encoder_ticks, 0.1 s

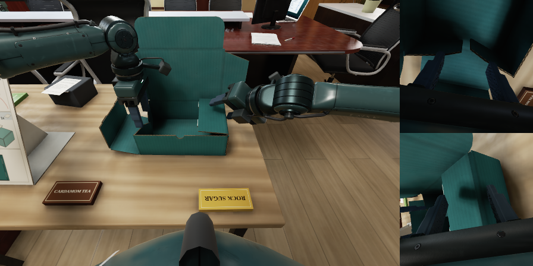R joints 94 48 -97 120 -129 44 -74, 516 -66 101, 63 50 -60, -3 -75 -66, 60. L joints 102 35 -98 88 100 -89 -39, 508 166 86, 1 0 -100, -100 2 -1, 64. Torso joints 264. Base. Head 0 44. Camera 111 -1 396, 72 0 -69, 0 -100 0
3113,2595,946,3409,582,2547,1210,60,3211,2451,935,3054,3184,1032,1604,64,264,0,0,2048,2047,2548

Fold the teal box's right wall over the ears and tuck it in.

3110,2596,945,3407,580,2543,1209,60,3204,2450,930,3054,3180,1036,1603,64,264,0,0,2048,2048,2548
